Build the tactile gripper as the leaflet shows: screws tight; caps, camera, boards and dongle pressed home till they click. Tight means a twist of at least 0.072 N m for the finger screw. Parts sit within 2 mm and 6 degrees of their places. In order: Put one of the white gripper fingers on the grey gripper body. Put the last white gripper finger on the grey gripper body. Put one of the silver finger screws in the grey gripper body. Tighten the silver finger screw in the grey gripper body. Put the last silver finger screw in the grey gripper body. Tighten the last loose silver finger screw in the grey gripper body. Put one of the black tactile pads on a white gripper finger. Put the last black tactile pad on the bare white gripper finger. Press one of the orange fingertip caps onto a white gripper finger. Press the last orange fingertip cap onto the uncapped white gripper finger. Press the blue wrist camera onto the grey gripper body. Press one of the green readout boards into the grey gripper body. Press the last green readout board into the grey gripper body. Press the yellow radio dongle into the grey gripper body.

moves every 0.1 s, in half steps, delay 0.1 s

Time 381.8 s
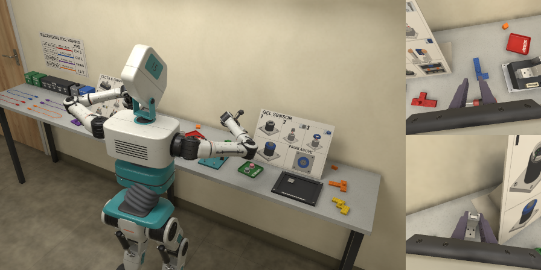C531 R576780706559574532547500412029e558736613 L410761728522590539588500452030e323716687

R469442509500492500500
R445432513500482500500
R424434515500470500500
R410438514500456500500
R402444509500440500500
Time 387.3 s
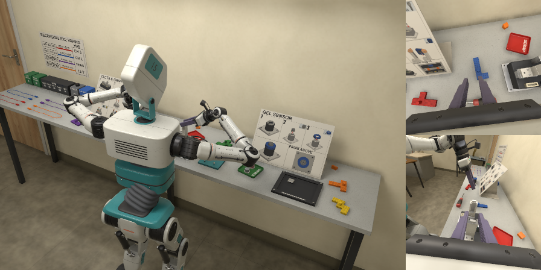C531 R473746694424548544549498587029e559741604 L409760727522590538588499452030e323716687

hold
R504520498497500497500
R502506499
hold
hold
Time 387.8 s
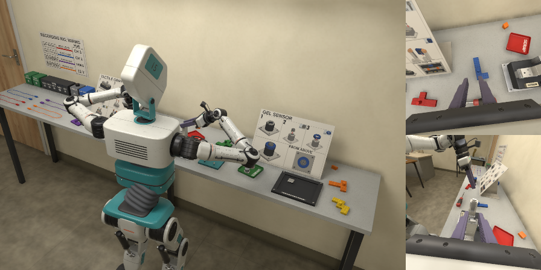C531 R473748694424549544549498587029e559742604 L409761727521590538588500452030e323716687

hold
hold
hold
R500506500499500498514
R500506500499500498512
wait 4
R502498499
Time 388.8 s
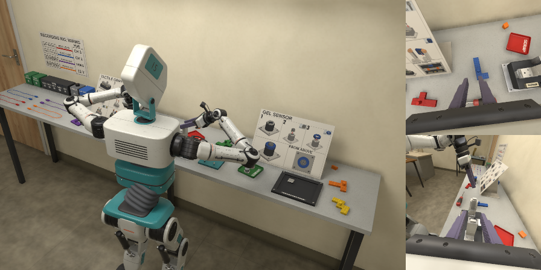C531 R473749694425549543549498587043e559742604 L409761728521590538588500452030e323716687

R507488497e505486496
R514474492
R527462482498498496500
R541458469495492493479
R559478451491478484500
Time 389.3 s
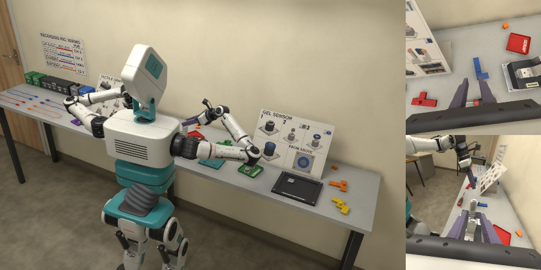C531 R479742690425552541547498588020e561737601 L409761728521590538588499452030e323715687

R570506435489464474500
R571528433489452463500
R565542438490446456500
R558552443492444451500
R556556448496444450500
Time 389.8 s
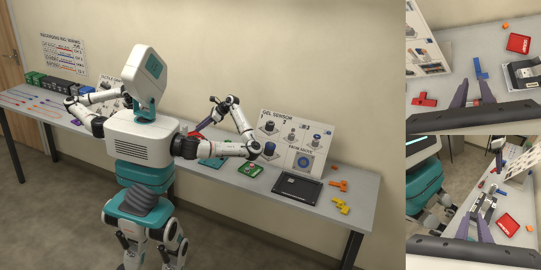C531 R497749673438578505506498600020e561731607 L409761728521590538588500452030e323715687

R554556453503442451500e498466525
R554558457507442451500e503454507
R554560459513444453500e508456488 Le500504500
R552564465516446456500e508476479
R551572467520448461500e508500468
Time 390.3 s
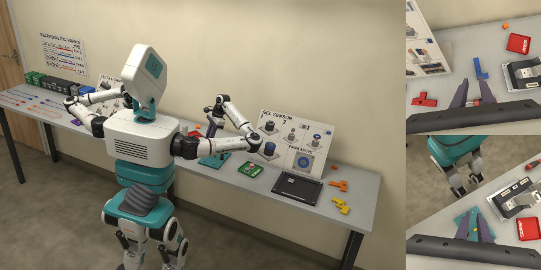C531 R511765662479597491454499589020e562722607 L409761727521590538588499452030e323716687

R548580471520454465500e511512454
R535582476516468476500
R520576487510480487500
R508560494
R504542498502498499500
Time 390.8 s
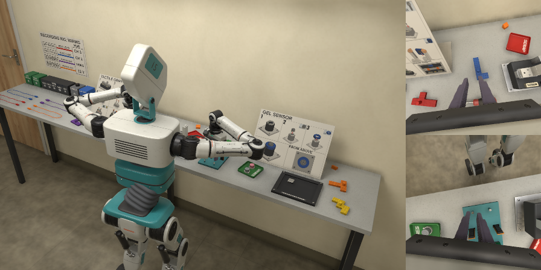C531 R519785656500600499431500573020e564727597 L410761728521590538588499452030e323716687

R500520500
R500506500
hold
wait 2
R499506498
R497510499500500500480
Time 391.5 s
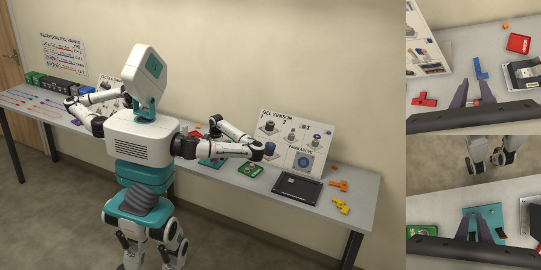C531 R519788656500600500431500573020e564728596 L409761728521590538588499452030e323716687

R499508498
hold
hold
hold
hold
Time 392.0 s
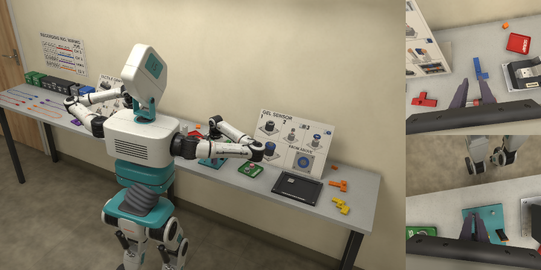C531 R519789656500600500431500573008e564728596 L410761728521590538588500452030e323716687

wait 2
R501488502
R499472503
R492452508500494500500
R482436514500484500500
R471428528500466500500
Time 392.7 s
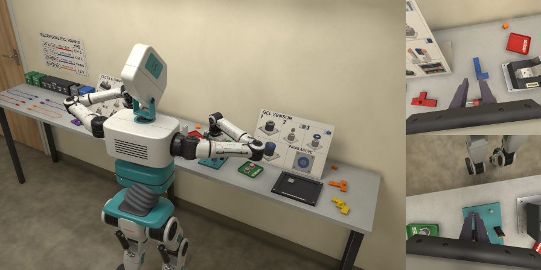C531 R518781657500600501429499570008e563726600 L410761728521590538588500452030e323716687

R459428541502446499500e483470572
R450430550502426499500e479452579
R445434554503416501500e471442575
R439442556503412503500e465442571
R436450560503414503500e463446566
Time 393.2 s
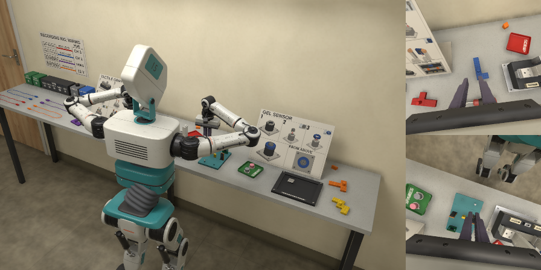C531 R505762670499600501401498516008e557713620 L410760728521590538588500452030e323716687

R431464562503422503500e453466572
R429480563503432503500e448484572
R438508553504452500500
R450530541504474500500
R469538524503490501500
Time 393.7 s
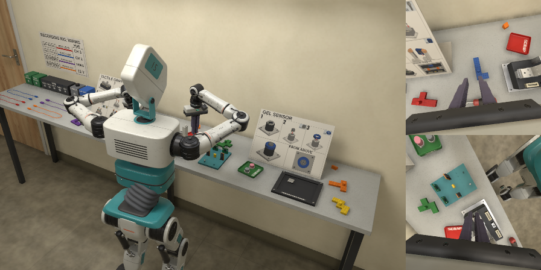C531 R488758685496600502410498457008e545709637 L409761728521590538588500452030e323716687

R485534511
R495520504
hold
hold
hold
